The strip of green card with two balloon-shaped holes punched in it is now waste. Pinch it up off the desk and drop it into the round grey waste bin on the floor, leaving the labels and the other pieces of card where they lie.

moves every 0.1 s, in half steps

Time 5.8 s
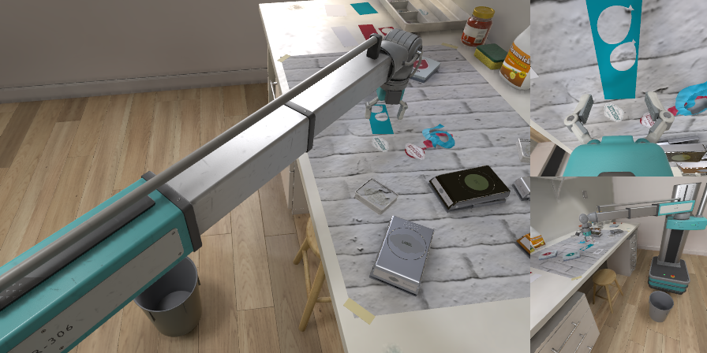C546 R577655448500600500600500494070e559606430

R500536500e499536499
R500534500e499534499
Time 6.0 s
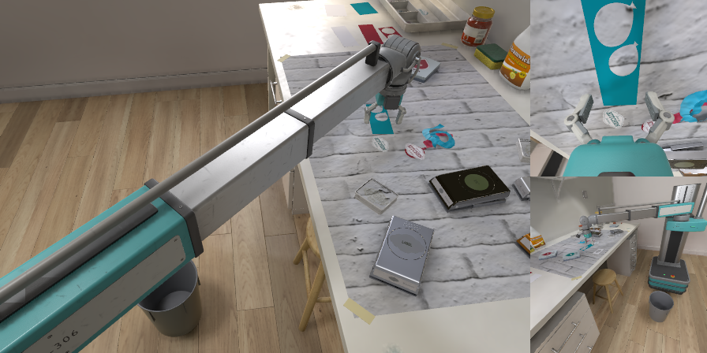C546 R577658448500600500600500494070e559609430

R500520500e499520499
hold
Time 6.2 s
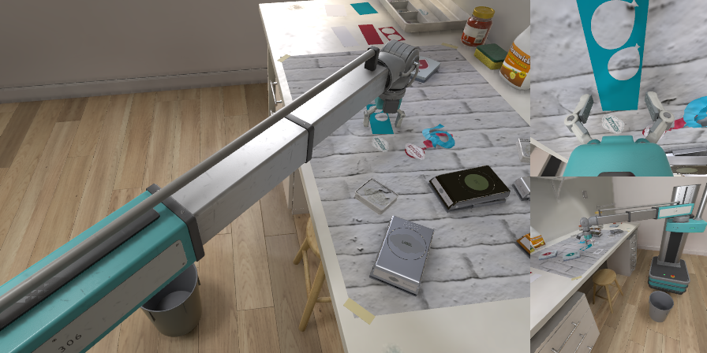C546 R577661448500600500600500494070e559612430

hold
hold
hold
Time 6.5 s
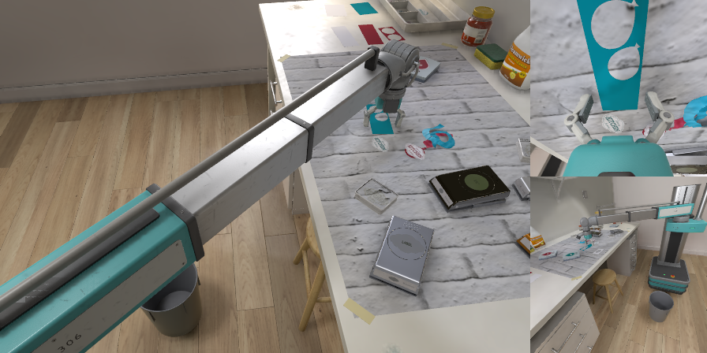C546 R577661448500600500600500494070e559612430

R500500500497500500460
R500500500494500500460
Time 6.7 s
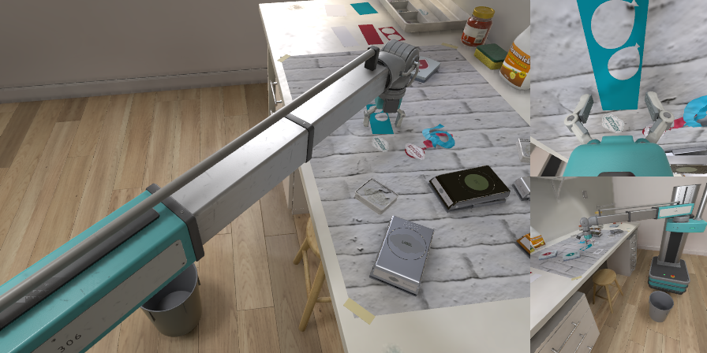C546 R577661448500600499600500494069e559612430

R500500500489500500460
R500498500486500500460
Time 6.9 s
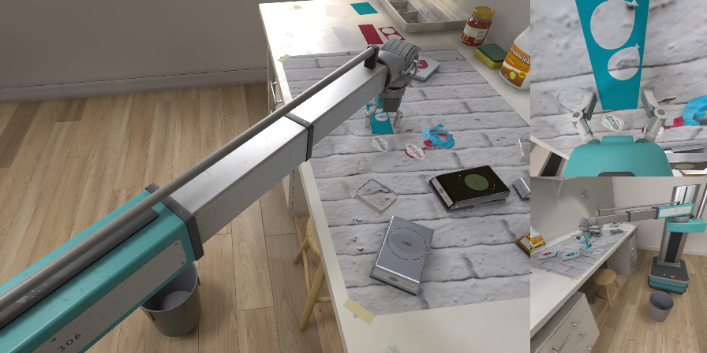C546 R577661448500600496600500494060e559612432

R501500501484500501460
R504502502484500501460
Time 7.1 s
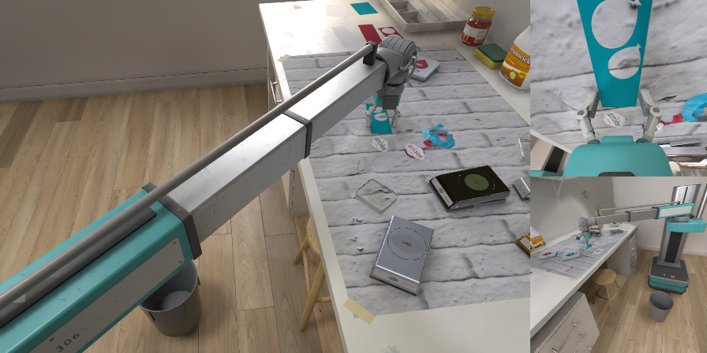C546 R576660448500600490600500494052e559612435

R504502502484500501490
R501502501482500501490
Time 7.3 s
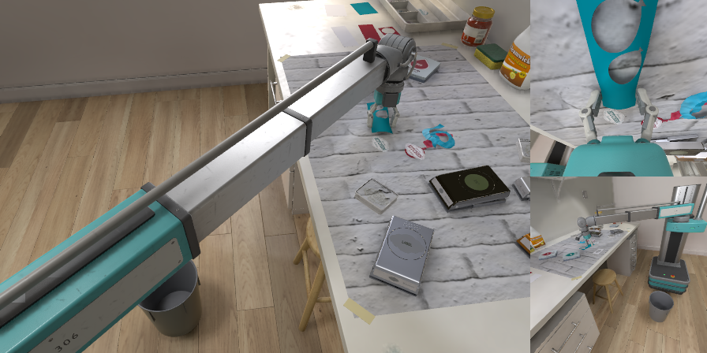C546 R576659448499599485600500494045e559612437

R504500502480500502490
R504498502480500502490
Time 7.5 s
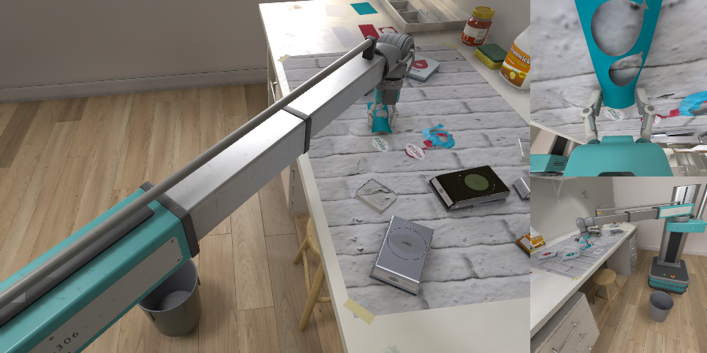C546 R576659448499598480600500494045e560612441

R501496501484500501490
R499496501487500501490
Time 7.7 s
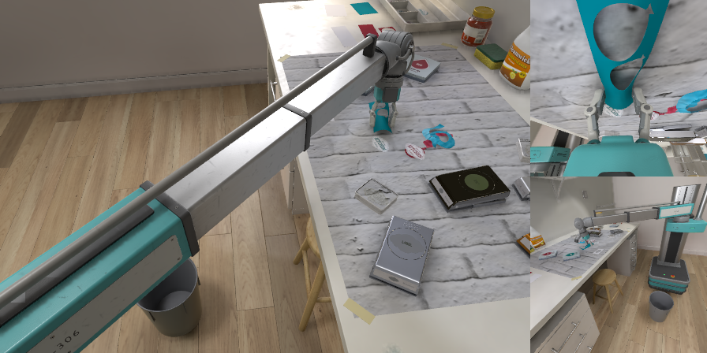C546 R577659448498596472600500494036e560612443

R500496500492500500490
R501498499497500500490
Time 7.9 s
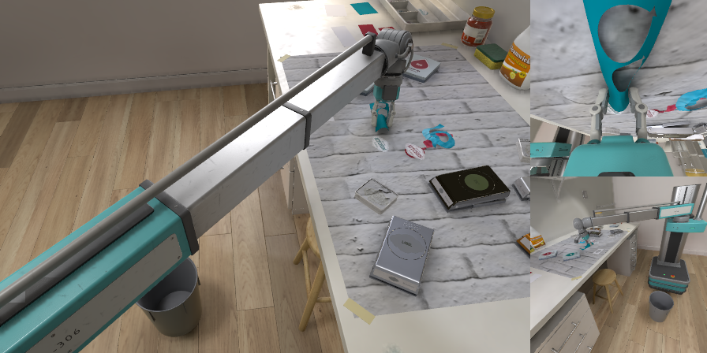C546 R577658449498595469600500494026e560612445

R500500500500500500490
R500500500500500500490
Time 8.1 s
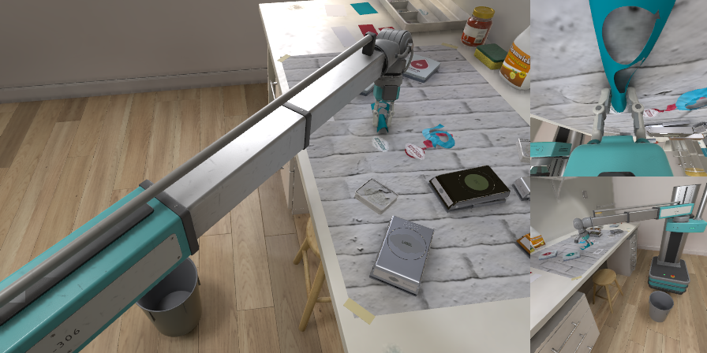C546 R577658448498595469600500494020e560612445

R500500500500500500491
R503500500500500500493
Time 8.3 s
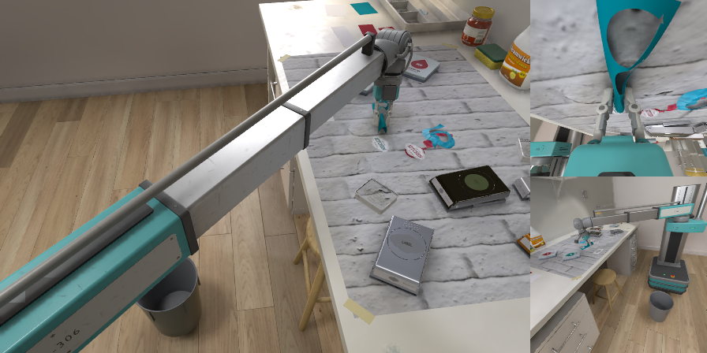C546 R576658448498595469600500494011e560612445

R503500500500500500495
hold
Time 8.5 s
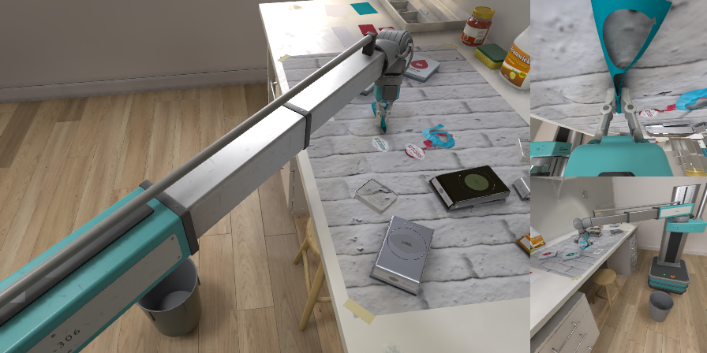C546 R577658448498595469600500494003e560612445

hold
R500498500
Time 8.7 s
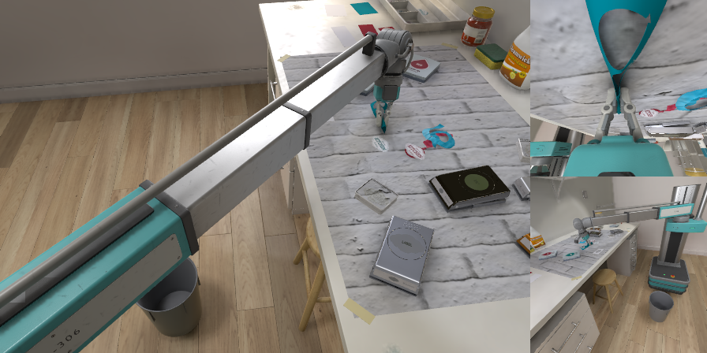C546 R577658448498595469600500494003e560612445

R500488500e500490500
R500472500500500500495e500474500
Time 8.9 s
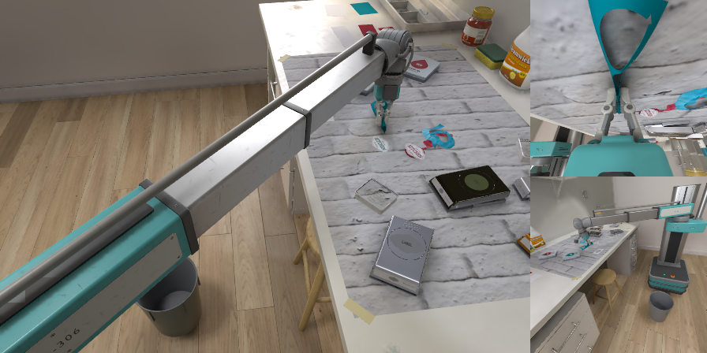C546 R577658449498595469600500494002e560611445

R499458499e500460500
R500454500e500456500
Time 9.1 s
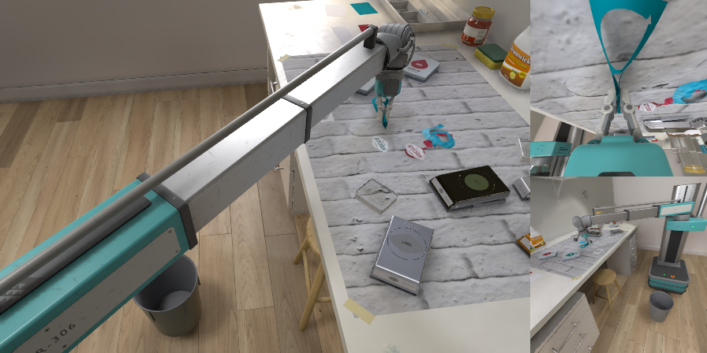C546 R577653448498595469600500494002e560607445

R500458500e500458500
R500470500e500470500
